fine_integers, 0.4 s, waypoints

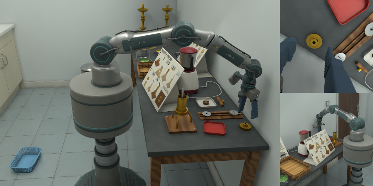R 729 -223 97, 0 12 -99, -32 94 11, 72. Base. Camera -17 -1344 825, 15 88 -45, 98 -17 -1
72899,-22278,9688,-5082,30733,1788,7215,0,0,0

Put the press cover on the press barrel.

73789,-22878,1417,-5064,30623,1698,7216,6,-21,1
